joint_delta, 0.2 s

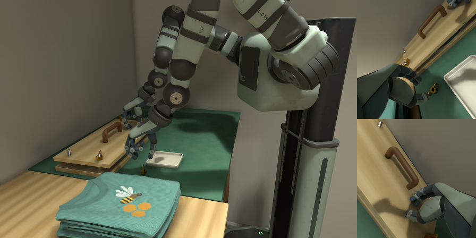R joints 120 15 47 114 60 22 19, 504 -130 60, 0 0 -100, 96 -27 0, 20, tips 12 23 105, 21 56 106, 5 54 105, -8 34 55. L joints 137 4 17 126 12 24 -6, 468 124 61, 0 1 -100, -98 21 0, 28, tips 13 -19 105, 20 -59 105, 5 -60 105, -8 -34 55. Torso joints 682. Base. Camera 450 785 378, -12 -94 -31, -99 13 -1

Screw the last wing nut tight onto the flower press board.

R489496494497497506499495t501503500i499496499m500498500r500500500 L448486498478498530503501t500500500i499500500m500500500r500500500 B500500500
